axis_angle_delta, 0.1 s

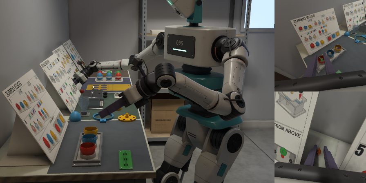R 461 -782 821, 82 -11 -56, -13 -99 0, 28. L 632 224 987, 45 -69 -57, -84 -55 0, 25. Base. Camera 1081 1181 1325, -50 -83 -24, -86 51 1

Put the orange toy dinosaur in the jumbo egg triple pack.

right position: -0.3 -0.7 0.0; rotation: 0.02 -0.05 -1.00 5.3
left position: 0.0 0.0 0.0
base: 0.0 0.0 0.0
